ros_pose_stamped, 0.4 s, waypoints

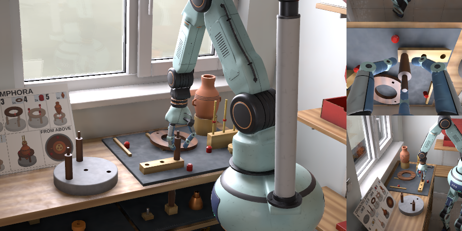R 219 -302 99, -1 1 -100, 100 2 -1, 38, tips 0 -27 146, 23 14 147, -23 14 146. Base. Camera 166 1370 830, 4 -94 -35, -100 -6 4
pose: {position: {x: 0.2194, y: -0.3019, z: 0.0991}, orientation: {x: -0.701, y: -0.713, z: -0.001, w: 0.006}}
gripper: {position: 0.0383}
thumb: {thumb_x: 0.0000, thumb_y: -0.0273, thumb_z: 0.1462}
index: {index_x: 0.0235, index_y: 0.0136, index_z: 0.1468}
middle: {middle_x: -0.0232, middle_y: 0.0137, middle_z: 0.1464}
base: {forward: 0.0000, left: 0.0000, turn_left: 0.000}

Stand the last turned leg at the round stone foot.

pose: {position: {x: 0.2194, y: -0.3018, z: 0.0994}, orientation: {x: -0.701, y: -0.713, z: 0.000, w: 0.006}}
gripper: {position: 0.0157}
thumb: {thumb_x: 0.0000, thumb_y: -0.0180, thumb_z: 0.1463}
index: {index_x: 0.0142, index_y: 0.0082, index_z: 0.1464}
middle: {middle_x: -0.0150, middle_y: 0.0084, middle_z: 0.1460}
base: {forward: -0.0001, left: 0.0000, turn_left: 0.000}
